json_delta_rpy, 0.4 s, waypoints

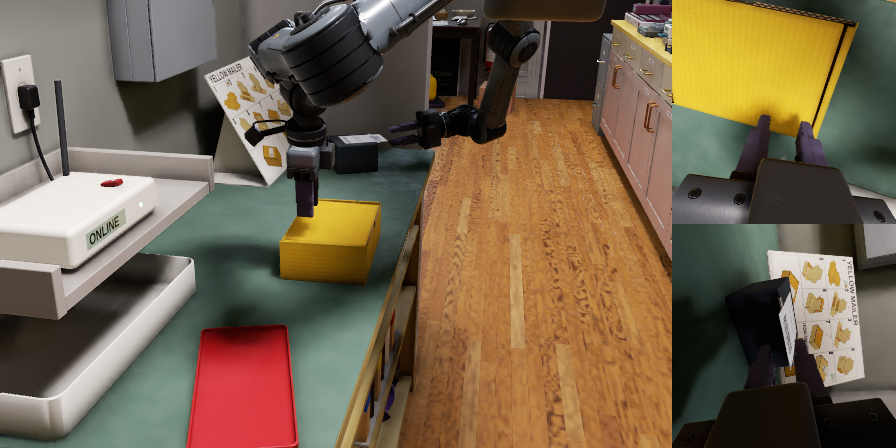R 311 -581 878, 89 44 -14, 13 6 99, 24. L 363 137 929, 4 -18 -98, -5 98 -18, 30. Base. Camera 62 1292 1350, 20 -91 -36, -98 -21 0

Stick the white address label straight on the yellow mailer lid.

{"right": {"position": {"x": 25.5, "y": 12.3, "z": -1.7}, "rotation": {"roll": 0.0, "pitch": -0.5, "yaw": 0.5}}, "left": {"position": {"x": -0.1, "y": -0.1, "z": -0.4}}, "base": {"forward": 0.0, "left": 0.1, "turn_left": 0.0}}
